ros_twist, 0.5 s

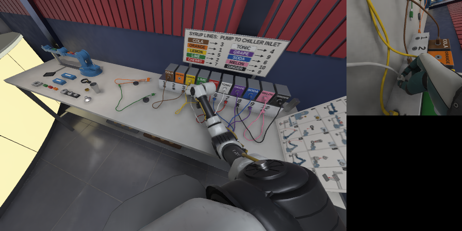R 623 -454 40, 40 -47 -79, 76 65 -1, 2, tips 16 34 124, 16 58 126, 6 46 62, -10 44 56, -22 42 51. Base. Head -25 48. Camera 79 -37 600, 58 -28 -76, -42 -91 1

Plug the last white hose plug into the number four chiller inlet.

twist: {linear: {x: -0.013, y: 0.014, z: 0.000}, angular: {x: 0.00, y: 0.00, z: 0.00}}
gripper: {position: 0.001}
thumb: {thumb_x: -0.006, thumb_y: -0.035, thumb_z: 0.022}
index: {index_x: -0.008, index_y: 0.033, index_z: 0.025}
middle: {middle_x: 0.000, middle_y: 0.000, middle_z: -0.002}
ring: {ring_x: 0.000, ring_y: 0.000, ring_z: 0.000}
little: {little_x: 0.000, little_y: 0.000, little_z: 0.000}
cmd_vel: {linear: {x: 0.000, y: 0.000}, angular: {z: -0.001}}
head: {pan: 0.00, tilt: 0.00}
